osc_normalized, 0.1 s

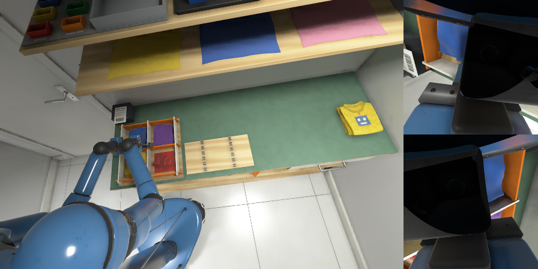R 534 -18 37, 42 11 -90, 91 2 42, 15. L 534 69 37, 42 -10 -90, -91 -2 -42, 18. Base. Camera 114 -463 1044, 39 7 -92, -8 -99 -11

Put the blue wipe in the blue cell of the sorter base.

[-0.018, -0.001, 0.036, 0.000, 0.000, 0.000, 0.68, -0.018, 0.005, 0.036, 0.000, 0.000, 0.000, 0.61, 0.000, 0.000, 0.000]
